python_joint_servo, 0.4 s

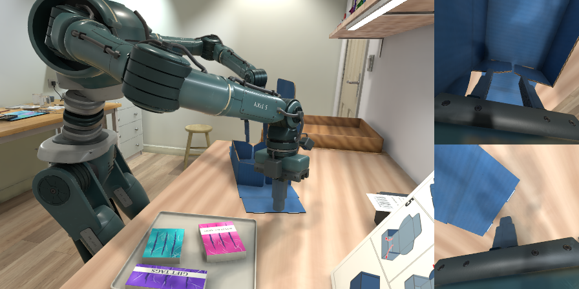R joints 70 49 -89 88 74 -77 -6, 491 -286 31, 2 -6 -100, 73 -68 5, 0. L joints 91 28 -111 90 88 -68 -29, 497 118 79, 6 -1 -100, -100 2 -6, 50. Torso joints 415. Base. Camera 333 -884 345, 3 96 -28, 100 -2 2
right.servo_j([1.228, 0.847, -1.557, 1.532, 1.295, -1.349, -0.099])
right.gripper.move(0.000)
left.servo_j([1.590, 0.488, -1.933, 1.563, 1.541, -1.178, -0.507])
left.gripper.move(0.050)
torso.move(0.415)
base.move(0.000, 0.000, 0.000)

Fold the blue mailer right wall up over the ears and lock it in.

right.servo_j([1.190, 0.814, -1.563, 1.475, 1.278, -1.311, -0.103])
left.servo_j([1.566, 0.475, -1.945, 1.536, 1.534, -1.164, -0.513])
torso.move(0.414)
